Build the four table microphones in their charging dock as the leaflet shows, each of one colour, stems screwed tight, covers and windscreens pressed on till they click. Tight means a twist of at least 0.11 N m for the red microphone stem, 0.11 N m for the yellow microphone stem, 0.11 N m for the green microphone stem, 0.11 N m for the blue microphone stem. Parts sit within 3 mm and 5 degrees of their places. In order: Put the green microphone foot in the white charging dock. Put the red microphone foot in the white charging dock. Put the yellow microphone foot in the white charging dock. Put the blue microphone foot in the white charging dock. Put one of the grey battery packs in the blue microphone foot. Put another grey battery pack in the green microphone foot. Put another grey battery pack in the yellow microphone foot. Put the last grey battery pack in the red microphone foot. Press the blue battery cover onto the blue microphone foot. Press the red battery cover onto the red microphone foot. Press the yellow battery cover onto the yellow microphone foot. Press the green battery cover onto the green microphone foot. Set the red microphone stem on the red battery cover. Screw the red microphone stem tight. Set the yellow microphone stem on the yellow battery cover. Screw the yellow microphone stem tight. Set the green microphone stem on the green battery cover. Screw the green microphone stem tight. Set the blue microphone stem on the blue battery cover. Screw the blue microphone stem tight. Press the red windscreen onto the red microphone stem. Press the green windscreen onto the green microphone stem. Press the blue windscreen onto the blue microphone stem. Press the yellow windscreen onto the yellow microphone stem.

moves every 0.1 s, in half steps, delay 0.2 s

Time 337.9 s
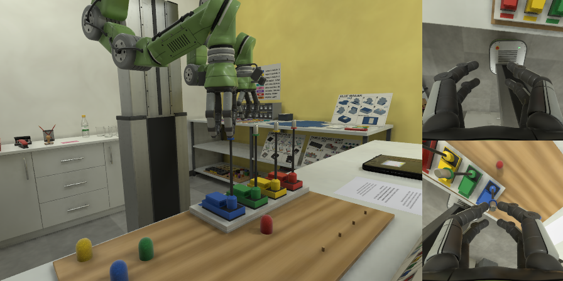C510 R506518391500600500477500403010t518488646i518514647m482514646r482487646e445465437 L531516484500600500428500431049t518533647i518468647m482468647r482532647e484472542

Ri500501500m500496500r500504500
Ri500501499m500496500r500504500
Rm500496500r500504500
Rm500496500r500504500
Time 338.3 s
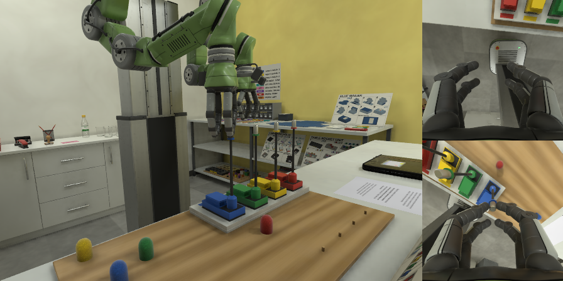C510 R506518391500600500477500403011t518487646i518515647m482510646r482490646e445465437 L531516483500600500428500431049t518533647i518468647m482468647r482532647e484472542

Rm500496500r500504500
Rt500504499i500494498m500494498r500505498
Rt500513495i500481493m500483491r500517491
R500498500500504500500t501520490i500471485m500473483r500528483
R500498502500510500500t501521489i500470483m500471481r500529481
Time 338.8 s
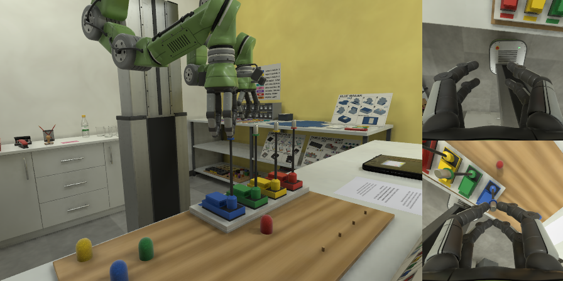C510 R506519392500600500477500403008t518489646i518513646m482506646r482494646e445466437 L531516483500600500428500431049t518533647i518468647m482468647r482532647e484472542

R500498504500524500500
R502498506498544500500t500520489i500470484
R505498510498576500500r500528482
R509498515500602500500
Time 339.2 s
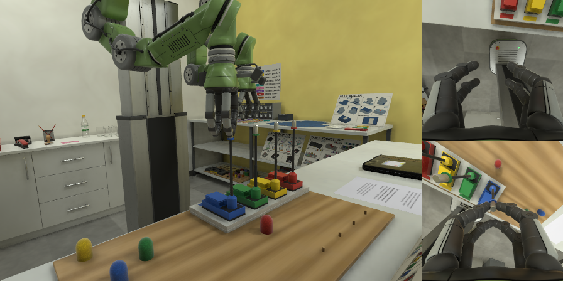C510 R506519392500600500460500408005t519490646i518512646m482505645r482495645e445466437 L531516483500600500428500431049t518533647i518468647m482468647r482532647e484472542

R513500513500616498500
R515500509500618498500
R516500505500620500500
R518498503502620500500
